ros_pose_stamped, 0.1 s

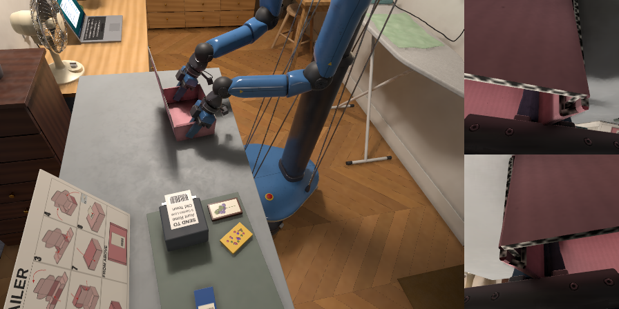R 522 -96 32, 56 2 -83, -4 100 0, 13. L 514 129 32, 57 2 -82, -5 100 -1, 14. Base. Camera 649 909 833, -25 -60 -76, -95 30 7
right_pose: {position: {x: 0.5215, y: -0.0959, z: 0.0318}, orientation: {x: -0.019, y: 0.957, z: 0.005, w: 0.291}}
right_gripper: {position: 0.0126}
left_pose: {position: {x: 0.5143, y: 0.1290, z: 0.0318}, orientation: {x: -0.027, y: 0.954, z: 0.004, w: 0.299}}
left_gripper: {position: 0.0138}
base: {forward: 0.0000, left: 0.0000, turn_left: 0.000}

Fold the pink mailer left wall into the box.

right_pose: {position: {x: 0.5232, y: -0.0981, z: 0.0166}, orientation: {x: -0.007, y: 0.956, z: 0.000, w: 0.292}}
right_gripper: {position: 0.0106}
left_pose: {position: {x: 0.5134, y: 0.1298, z: 0.0124}, orientation: {x: -0.022, y: 0.949, z: 0.007, w: 0.314}}
left_gripper: {position: 0.0117}
